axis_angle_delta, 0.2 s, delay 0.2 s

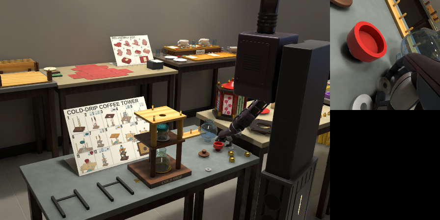R 369 -363 -1, 5 -16 -99, 96 27 0, 12, tips 14 21 91, 15 56 91, 5 37 56, -8 34 51, -18 33 46. Base. Camera -463 1128 777, 61 -72 -33, -76 -65 3

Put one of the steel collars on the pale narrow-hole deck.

position: 0.1 0.0 4.3; gripper: 0.0; thumb: 0.0 0.5 -0.2; index: 0.1 -0.7 -0.3; middle: 0.0 0.1 -0.3; ring: 0.0 0.0 -0.2; little: 0.1 0.1 -0.2
